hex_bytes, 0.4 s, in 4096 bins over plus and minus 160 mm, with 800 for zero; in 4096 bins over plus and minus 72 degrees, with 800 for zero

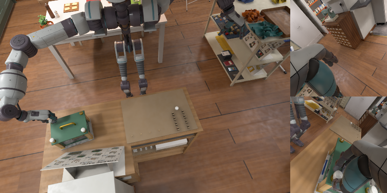R -685 1023 441, -1 100 1, 98 1 20, 18, tips 23 38 153, 34 76 155, 9 76 154. L 573 801 978, 1 100 0, -96 1 27, 119, tips 22 14 152, 30 -130 154, 6 -130 154. Base. Camera 1210, -3 86 52, 100 4 0

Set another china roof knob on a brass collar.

805801801806809C78F84800800800800800800800800800800800800800800800000800800800800800800800800800800800801
